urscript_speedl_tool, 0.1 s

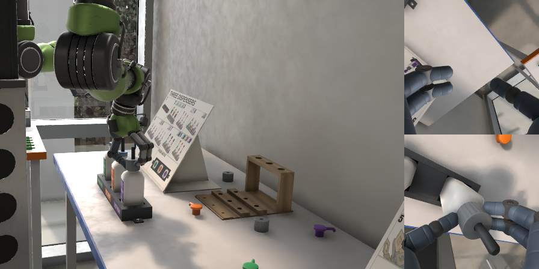R -160 339 1169, 29 94 -20, 78 -35 -51, 29, tips 0 -23 128, 12 21 130, -12 24 131. L -406 222 1617, 0 100 0, -90 0 43, 45, tips 0 32 130, 12 -31 131, -12 -31 131. Base. Camera 464, 1 20 98, 100 -5 0

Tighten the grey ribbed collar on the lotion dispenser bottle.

speedl(in_tool([-0.005, 0.000, 0.000, -0.07, -0.68, 1.89]), a=5) # right
rq_move(227) # right
set_thumb([0.000, 0.000, 0.000]) # right
set_index([0.000, 0.000, 0.000]) # right
set_middle([0.000, 0.000, 0.000]) # right
speedl(in_tool([0.000, 0.000, 0.000, 0.00, 0.00, 0.00]), a=5) # left
rq_move(164) # left
set_thumb([0.000, 0.000, 0.000]) # left
set_index([0.000, 0.000, 0.000]) # left
set_middle([0.000, 0.000, 0.000]) # left
set_base([0.000, 0.000, 0.00])
